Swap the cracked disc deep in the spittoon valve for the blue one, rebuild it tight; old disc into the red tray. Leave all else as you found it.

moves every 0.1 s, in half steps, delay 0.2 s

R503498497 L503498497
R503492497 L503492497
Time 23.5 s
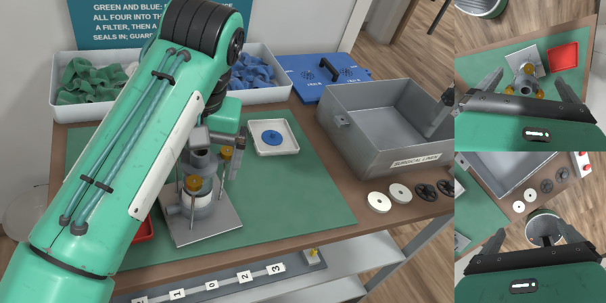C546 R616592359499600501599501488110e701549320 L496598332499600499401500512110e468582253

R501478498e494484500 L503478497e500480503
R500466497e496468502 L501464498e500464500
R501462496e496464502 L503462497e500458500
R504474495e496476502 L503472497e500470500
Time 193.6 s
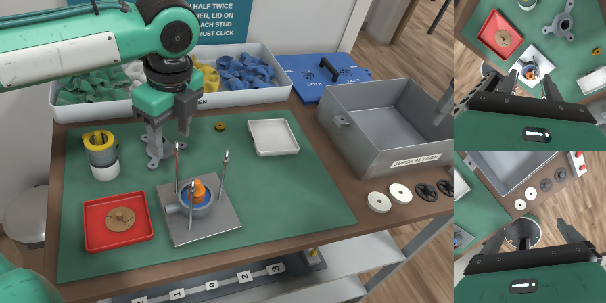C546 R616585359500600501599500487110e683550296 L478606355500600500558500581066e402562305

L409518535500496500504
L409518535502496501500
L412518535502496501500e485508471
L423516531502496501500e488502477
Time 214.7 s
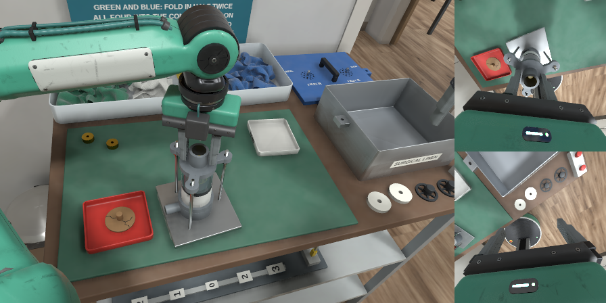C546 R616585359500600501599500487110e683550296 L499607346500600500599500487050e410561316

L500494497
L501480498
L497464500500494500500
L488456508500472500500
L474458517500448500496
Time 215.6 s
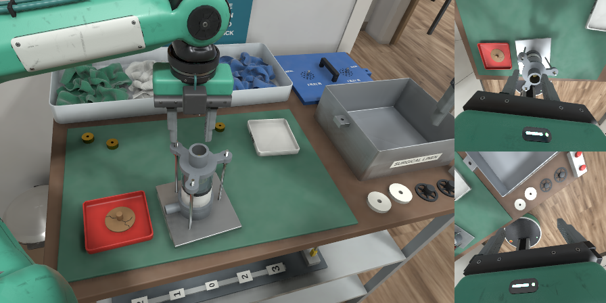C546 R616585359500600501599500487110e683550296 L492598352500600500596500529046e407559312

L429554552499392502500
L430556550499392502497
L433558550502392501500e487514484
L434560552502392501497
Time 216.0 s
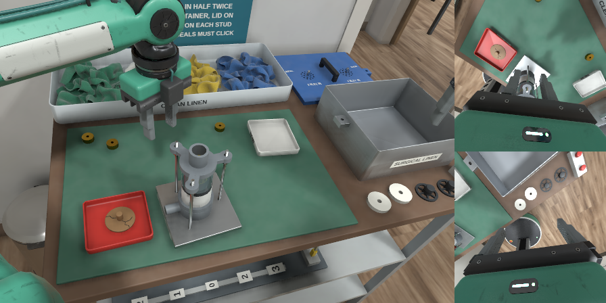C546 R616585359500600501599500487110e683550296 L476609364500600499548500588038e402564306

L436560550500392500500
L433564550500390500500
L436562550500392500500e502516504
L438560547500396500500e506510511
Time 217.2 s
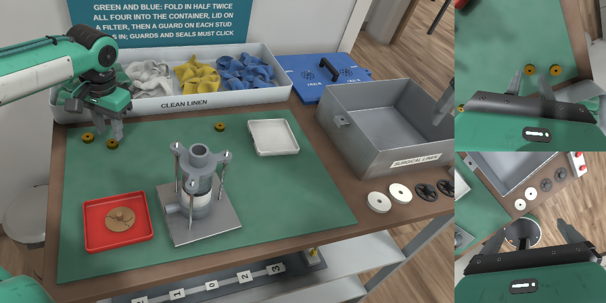C546 R616585359500600501599500487110e683550296 L447638386500600500408500539035e401571305

L502530494
L501532496
L500522497
L501510496
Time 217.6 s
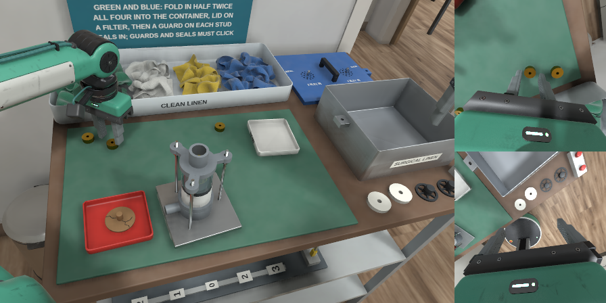C546 R616585359500600501599500487110e683550296 L447642386500600500408500539035e401573305

hold
hold
L501496498500500500465
hold
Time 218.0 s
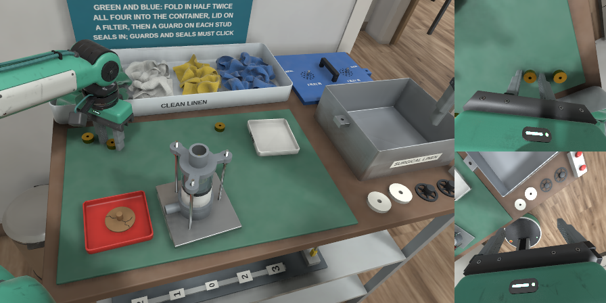C546 R616585359500600501599500487110e683550296 L447645386500600500408500540035e401574305

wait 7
L501496498
hold
hold
L503492497500498500500
L504470495500490500500
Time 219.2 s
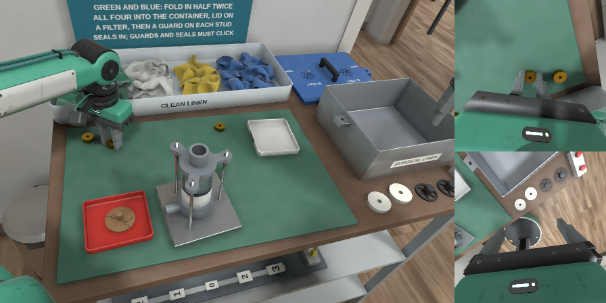C546 R616585359500600501599500487110e683550296 L447645386500600500408500540023e401573305

L508442494500478500500
L526420485500464500500
L542410476500452500500e503470503
L554414468497446500500
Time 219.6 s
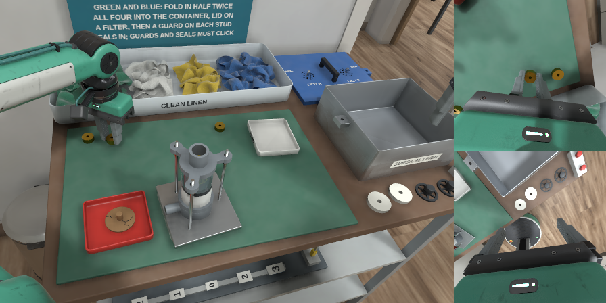C546 R616585359500600501599500487110e683550296 L450634385500600500403500524023e401571304

L565420464497446500500
L574428461498446499500
L578436456498446499500
L580444453498446499500
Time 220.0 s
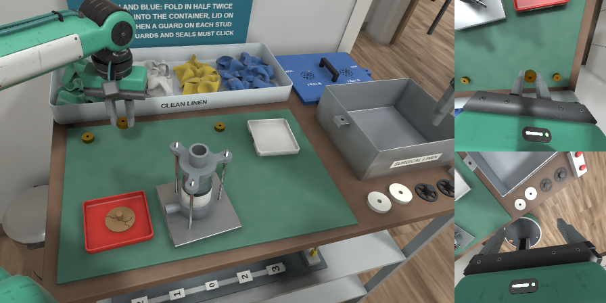C546 R616585359500600501599500487110e683550296 L461618378500600500401500488023e402565306

L584446451500444500500e526474531
L587452451498444499500e531466532
L589456450498446499500
L589464450497446500500
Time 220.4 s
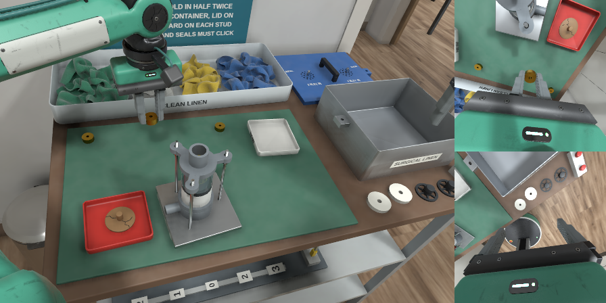C546 R616585359500600501599500487110e683550296 L479606369500600501414500449023e406559311

L591468449498444499500
L589480450498448499500
L579490455500452500500
L564508463500458500500
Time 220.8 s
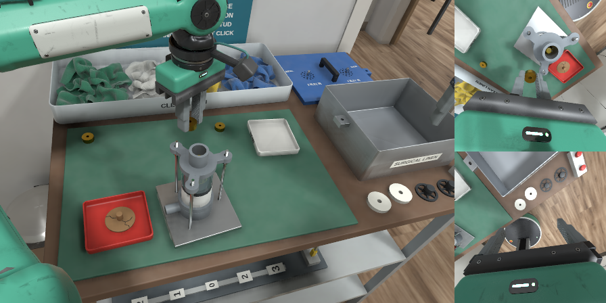C546 R616585359500600501599500487110e683550296 L498599358500600500442500419023e415554319

L545522475498468499500
L522518487498482499500
hold
hold
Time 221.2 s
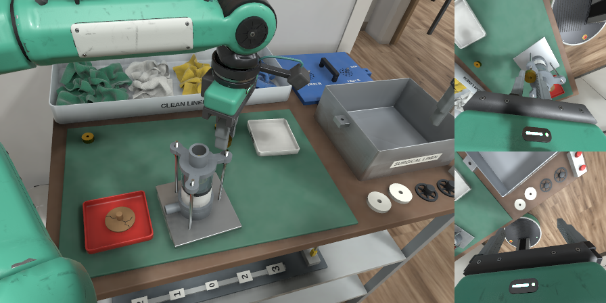C546 R616585359500600501599500487110e683550296 L511602351500600500466500406023e421552324

hold
L500498497
hold
hold
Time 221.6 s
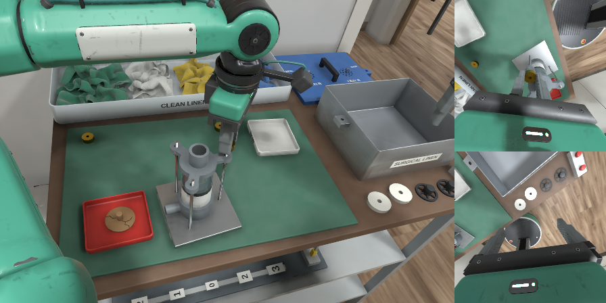C546 R616585359500600501599500487110e683550296 L511602351500600500467500406023e421552324

L498500499
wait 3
L503502497
L503508497e505498504
L503512497
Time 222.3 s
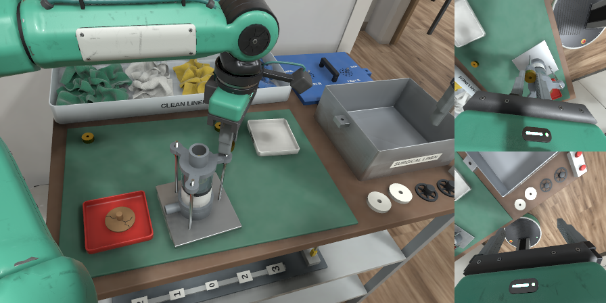C546 R616585359500600501599500487110e683550296 L511602351500600500467500406023e421553325

L501512498
L500512497
L498510499
L500506497
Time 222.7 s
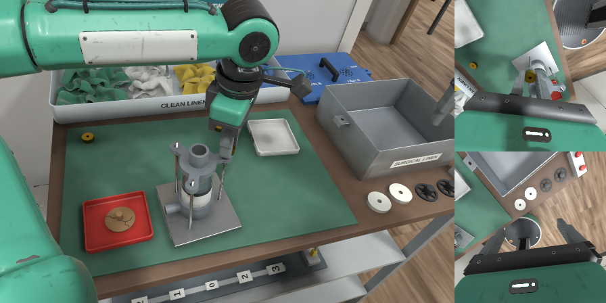C546 R616585359500600501599500487110e683550296 L511605351500600500467500406023e421553325

hold
hold
L498498499
hold
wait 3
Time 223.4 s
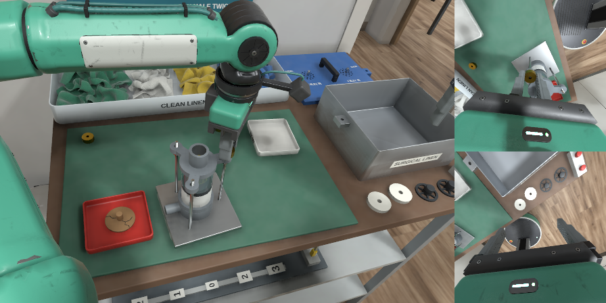C546 R616585359500600501599500487110e683550296 L511606351500600500467500406023e421553325

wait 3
L500500497500546500500
L500502497503592500500
L498504499501608498500e500512503
L498502499501610498500
L498502499503610500500
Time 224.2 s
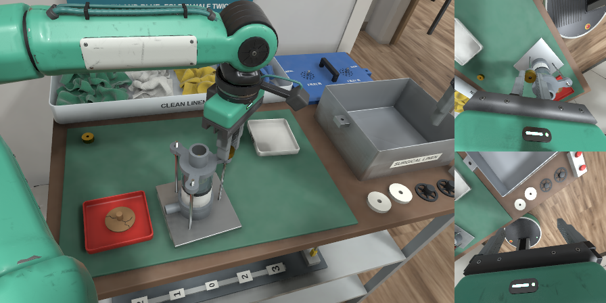C546 R616585359500600501599500487110e683550296 L511606351500600500430500428023e421555325

L498502499503610500500
L498502499501610498500e500514503
L498502499501612498500
L498502499501610498500e499512502
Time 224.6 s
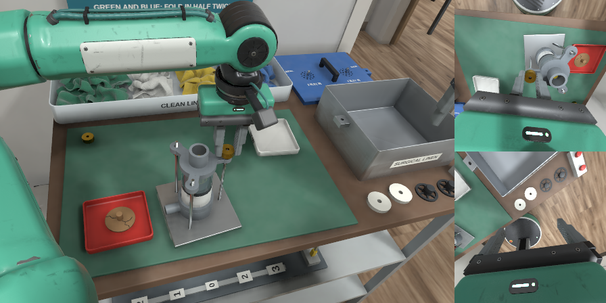C546 R616585359500600501599500487110e683550296 L511606351500600500400500503023e421558326

L498502499501610498500
L498502499501612498500e499510502
L498502499501610498500
L498502499503610500500
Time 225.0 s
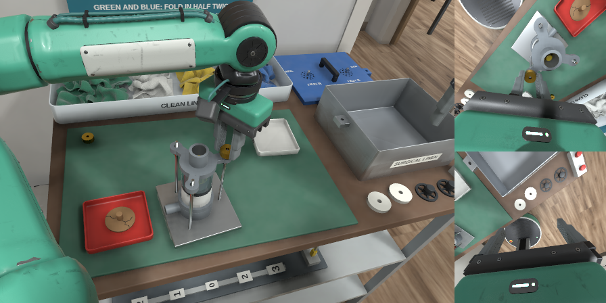C546 R616585359500600501599500487110e683550296 L511606351500600500435500576023e421560326

L498502499503610500500e503508503
L498502499501610498500
L498502499501610498500
L498502499503610500500
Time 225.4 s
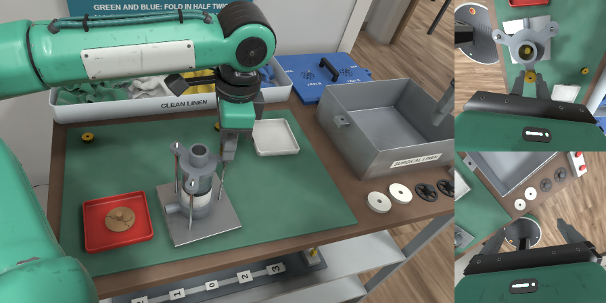C546 R616585359500600501599500487110e683550296 L511606351500600500512500599023e421562326

L500502500503610500500e506510505
L500502500503610500500
L500502500503612500500e505508504
L498502499501610498500
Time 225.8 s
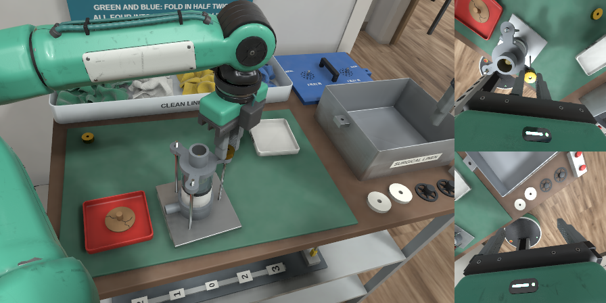C546 R616585359500600501599500487110e683550296 L511606351500600500587500549023e422564327

L500502497501610498500
L500502497501610498500e503508503
L500502497501610498500
L500502497501610498500
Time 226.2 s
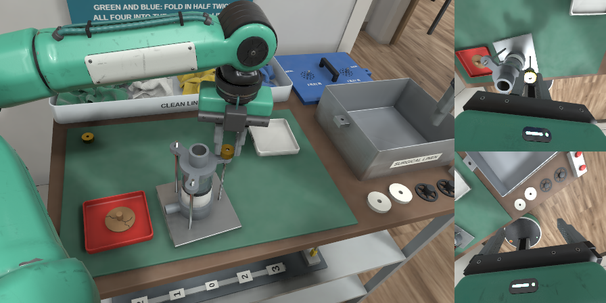C546 R616585359500600501599500487110e683550296 L511606351499600500598500480023e422566328

L500502497501604498500e502506501
L500502497501566498500
hold
hold
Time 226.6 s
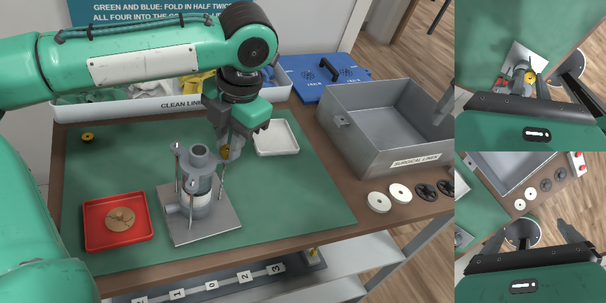C546 R616585359500600501599500487110e683550296 L511606351499600500557500418023e422567328

hold
L498500499500500500510
L498498499500492500509
L498498499500452500500
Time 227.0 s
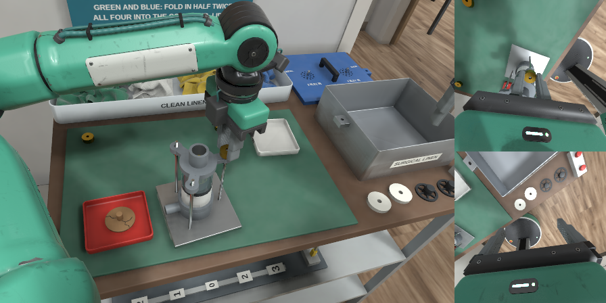C546 R616585359500600501599500487110e683550296 L511606351499600500553500415029e422567328

L500498497500410500500
L500498497500390500500
L500498497500388500500e497488497
L500498497500390500500
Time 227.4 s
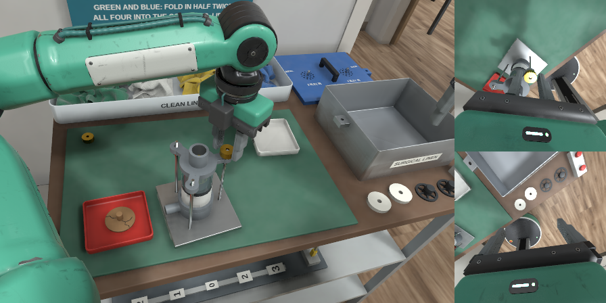C546 R616585359500600501599500487110e683550296 L511606351500600500594500466032e422567328

L500498497500388500500
L500498497498388499500
L500498497498390499500e501488498
L500498497499390502500
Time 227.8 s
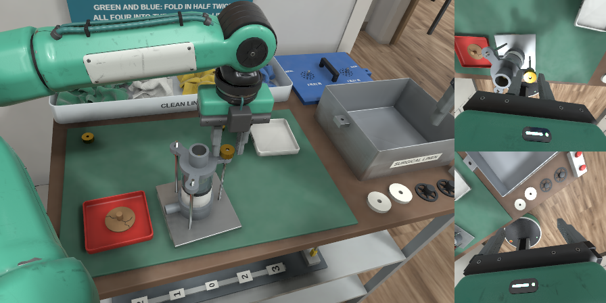C546 R616585359500600501599500487110e683550296 L511606351500600500592500539032e421565327

L500498497499390502500
L500500497499388502500
L500500497500388500500e498492499
L500498497500388500500
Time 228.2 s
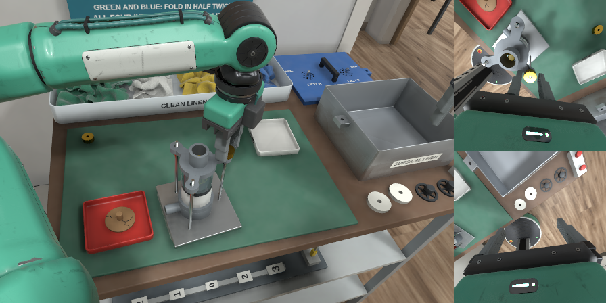C546 R616585359500600501599500487110e683550296 L511606351500600500522500597032e421562327

L500496497498388499500
L501498498498390499500e503490500
L500500500499388502500
L500498497499390502500
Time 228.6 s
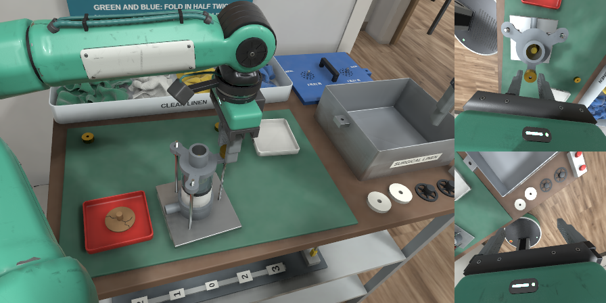C546 R616585359500600501599500487110e683550296 L511606351500600500450500587032e421560326

L500498497498390499500e501488498
L500498497498388499500
L500498497500390500500
L500500497499390502500
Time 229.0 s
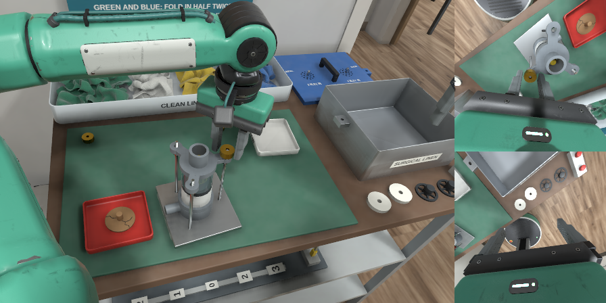C546 R616585359500600501599500487110e683550296 L511606351500600500402500520032e421558326

L501498498499388502500e503484500
L500498500500386500500
L500498497500388500500
L498498496498388499500
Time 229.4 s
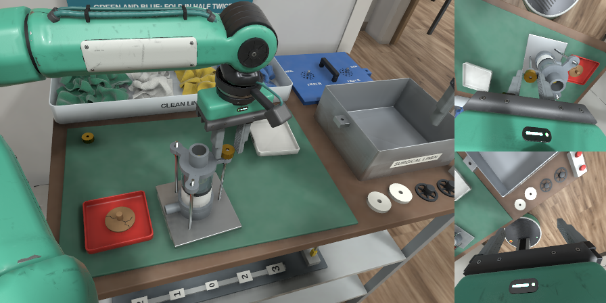C546 R616585359500600501599500487110e683550296 L511606351499600500420500440032e421555325

L500498497498398499481e500488497
L500498497500438500500
L500498497500486500500
L500498497500544500500
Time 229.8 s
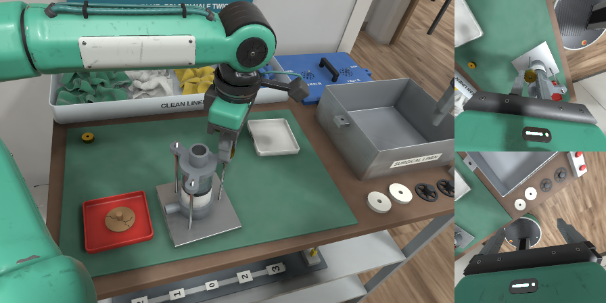C546 R616585359500600501599500487110e683550296 L511606351500600500476500403023e421553325

L500498497502590501500
L500498497503608500500e502512504
L500498497501612498500
L500498497501610498500
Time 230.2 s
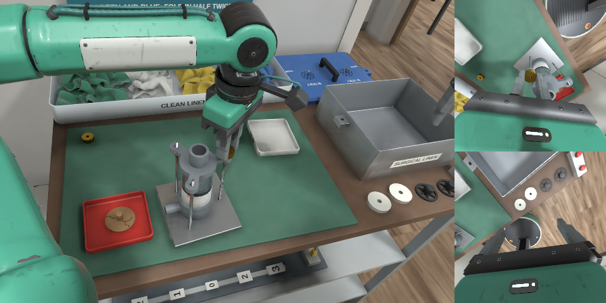C546 R616585359500600501599500487110e683550296 L511606351500600500429500430023e421555325

L500498497501610498500e500510503
L500498497501610498500
L500498497501612498500
L500498497501614498500e500512503
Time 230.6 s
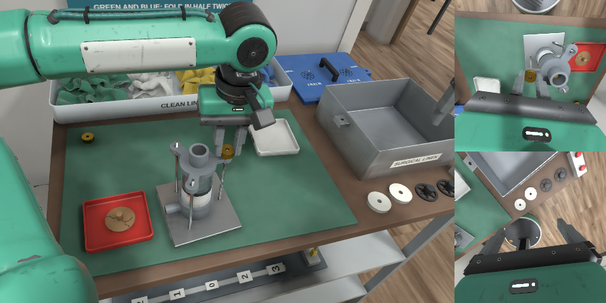C546 R616585359500600501599500487110e683550296 L511606351500600500400500505023e421557326

L500498497501612498500
L500498497501612498500
L500498497501612498500e499510502
L500498497501612498500
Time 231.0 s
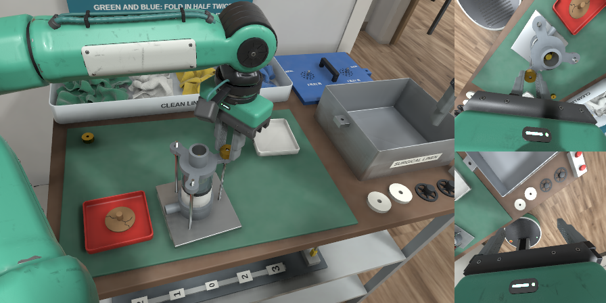C546 R616585359500600501599500487110e683550296 L511606351500600500447500585023e421560326

L500498497501612498500
L500498497501614498500e500512503
L498498499501610498500
L498498499503612500500e503506503
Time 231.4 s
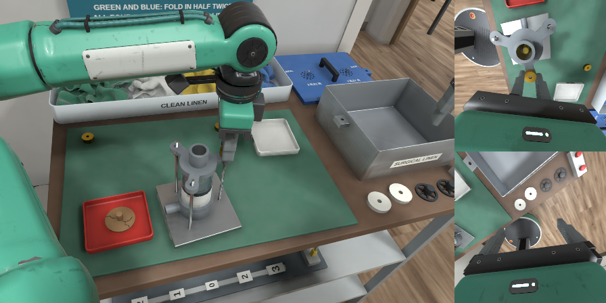C546 R616585359500600501599500487110e683550296 L511606351500600500518500598023e421562327

L498498499503610500500
L498498499503612500500
L498498499501612498500e503508503
L498498499501612498500
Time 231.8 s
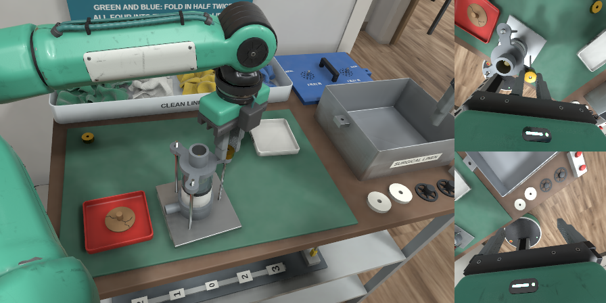C546 R616585359500600501599500487110e683550296 L511606351499600500591501542023e422564327

L498498499503612497500
L498500499503612497500e500508500
L498500499501610498500
L498500499501612498500
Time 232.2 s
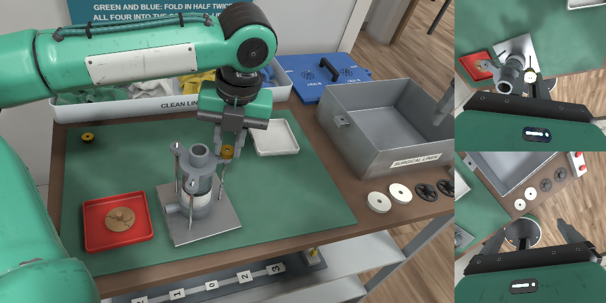C546 R616585359500600501599500487110e683550296 L511606351500600500595500470023e422566327

L498500499501602498500
L500500497501564498500
L500498497501522498500
hold
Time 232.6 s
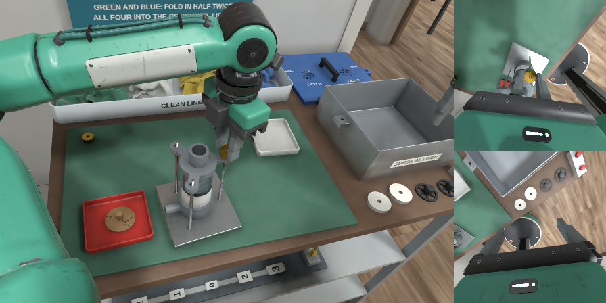C546 R616585359500600501599500487110e683550296 L511607351500600500554500416023e422568328

hold
L498500499500500500510
L498500499500490500509e498492499
L500500497500452500500
L501496498500412500500
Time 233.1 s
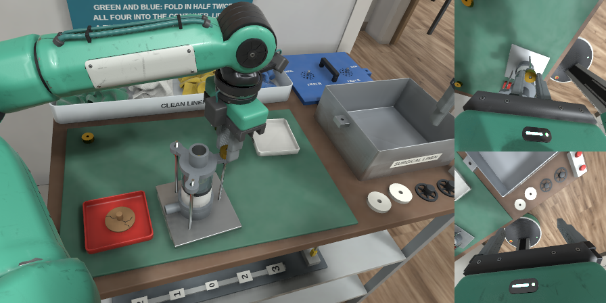C546 R616585359500600501599500487110e683550296 L511607351500600500554500416033e422567328

L501498498500394500500
L500498497500388500500e498490499
L500498497498388499500
L500498497498388499500
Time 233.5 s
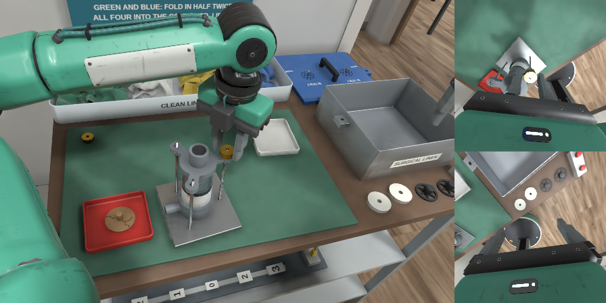C546 R616585359500600501599500487110e683550296 L511607351500600500594500466032e422566327

L500500497499388502500
L501498498499388502500e502490501
L501498498499388502500
L500498497500388500500
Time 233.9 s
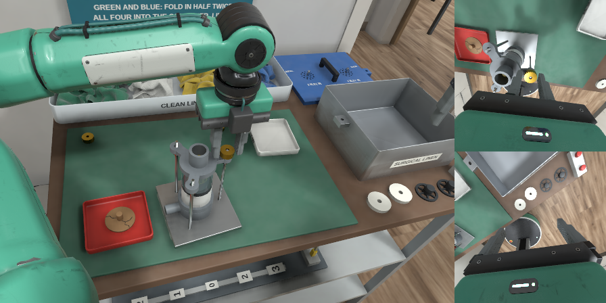C546 R616585359500600501599500487110e683550296 L511607351500600500588500548032e422564327

L500498497500388500500e497490497
L498498499498390499500
L498498499497388500500
L500498497499388502500e504486501
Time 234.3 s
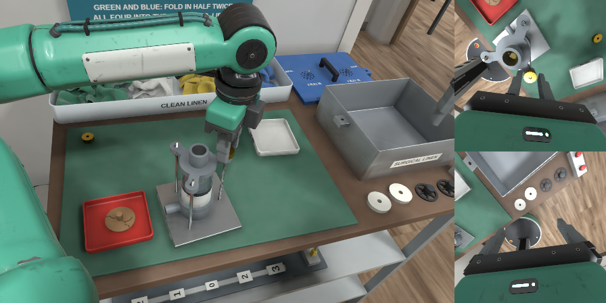C546 R616585359500600501599500487110e683550296 L511607351500600500522500598032e421562326

L501498498499390502500
L501498498500388500500
L500498497500388500500
L498498496498390499500e501492498
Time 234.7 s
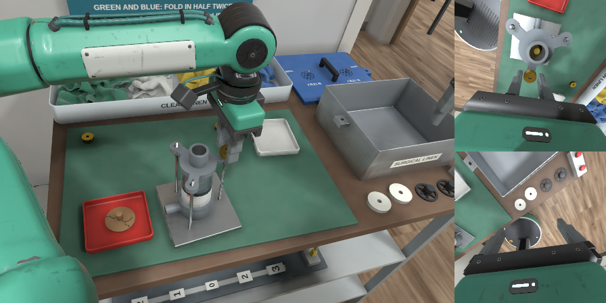C546 R616585359500600501599500487110e683550296 L511607351500600500441500581032e421560326

L500498497498390499500
L500498497499388502500e504488501
L500500497499388502500
L501498498500388500500
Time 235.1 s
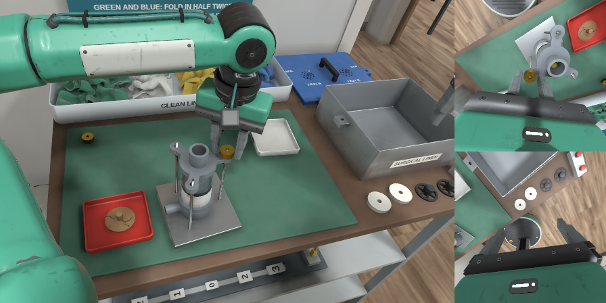C546 R616585359500600501599500487110e683550296 L511607351500600500401500510032e421558326

L501498498498390499500e501488498
L500498497498390499500
L498498499500390500500
L500500497499398502481e503488500
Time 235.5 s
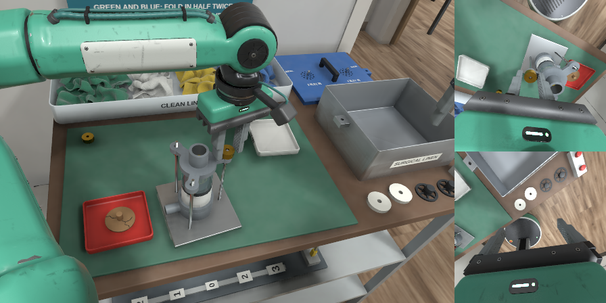C546 R616585359500600501599500487110e683550296 L511607351500600500434500425032e421555325

L500498497500436500500
L500498497500488500500
L500498497500546500500
L500498497501590498500
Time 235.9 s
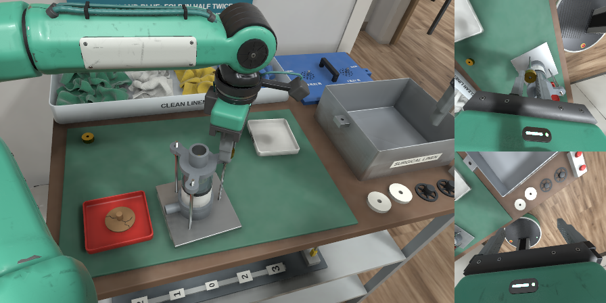C546 R616585359500600501599500487110e683550296 L511607351500600500475500403023e421553325

L500498497501608498500e500510503
L500498497503612500500
L500498497503612500500
L500498497501610498500
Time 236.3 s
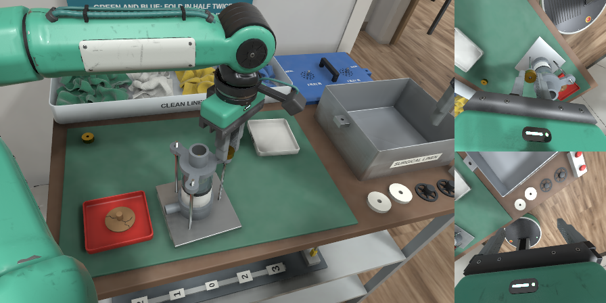C546 R616585359500600501599500487110e683550296 L511607351500600500416500446023e421556325

L500498497501612498500e500512503
L500498497501612498500
L500498497501612498500e499508502
L500498497501612498500
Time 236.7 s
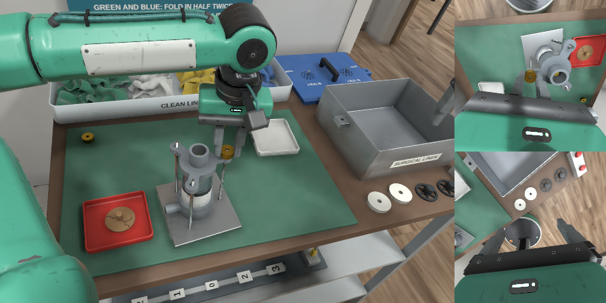C546 R616585359500600501599500487110e683550296 L511607351500600500404500526023e421559326

L500498497501610498500
L500498497501612498500e500512503
L500498497501610498500
L500498497501610498500
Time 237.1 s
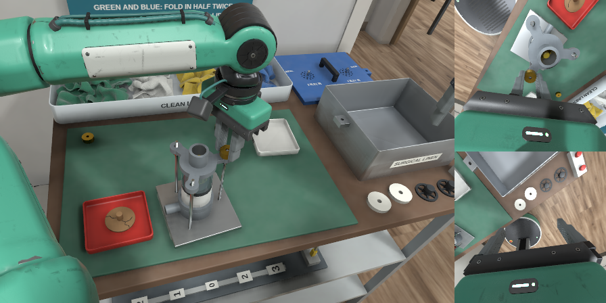C546 R616585359500600501599500487110e683550296 L511607351500600500457500590023e421561326

L500498497501612498500e503508503
L500498497501612498500
L500498497501612498500
L500498497503612500500e499508502
